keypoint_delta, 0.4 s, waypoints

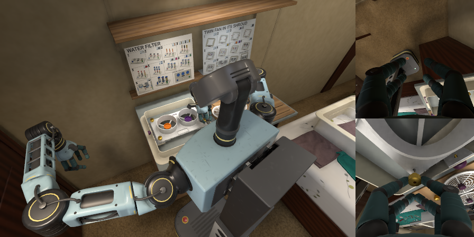R 136 739 699, 33 94 -10, 29 0 96, 18, tips 18 -17 130, 19 17 131, -19 7 127, -19 -6 127. L -473 651 382, 18 98 2, -10 0 100, 33, tips 18 25 131, 19 -25 131, -19 -25 131, -19 25 131. Base. Camera 828, -4 72 70, 100 6 0

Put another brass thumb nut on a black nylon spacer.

R500510500502500515493500487t500511496i500483494m500496499r500504498 L500500500501500496500500504i500500500m500500500r500500500 B500500500
